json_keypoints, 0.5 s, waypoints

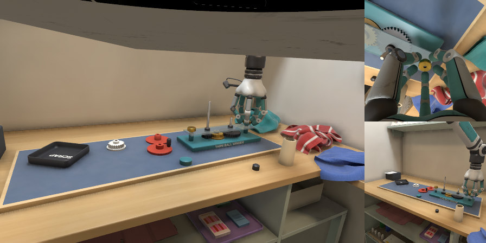R 753 -122 79, 0 0 -100, -9 -100 0, 35, tips 0 -25 147, 24 -8 147, 15 20 146, -15 21 147, -24 -8 147. Camera -28 181 289, 96 -8 -27, -7 -100 5
{"arm": {"points": [753.1, -121.6, 198.7, 755.1, -94.5, 78.7, 750.1, -148.8, 78.7], "thumb": [0.0, -25.1, 146.7], "index": [24.0, -7.6, 146.7], "middle": [14.8, 20.2, 146.5], "ring": [-15.3, 20.6, 146.6], "little": [-23.9, -7.7, 146.9]}}

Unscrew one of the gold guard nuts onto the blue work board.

{"arm": {"points": [752.3, -121.4, 198.4, 776.4, -108.8, 78.3, 728.3, -134.5, 78.4], "thumb": [0.0, -25.3, 146.5], "index": [24.3, -7.6, 146.7], "middle": [15.1, 20.6, 146.5], "ring": [-15.3, 20.8, 146.3], "little": [-24.3, -8.2, 146.9]}}
